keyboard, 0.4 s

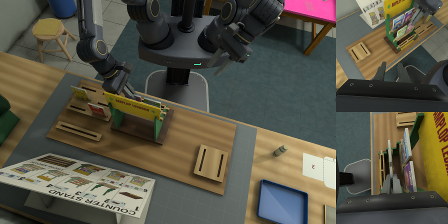R -97 711 452, 46 87 -15, -30 0 -95, 5. L 184 600 497, -48 83 -28, -50 0 86, 31. Base. Camera 874, 4 88 48, 100 -5 0

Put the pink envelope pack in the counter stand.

R> d1 f1 z14
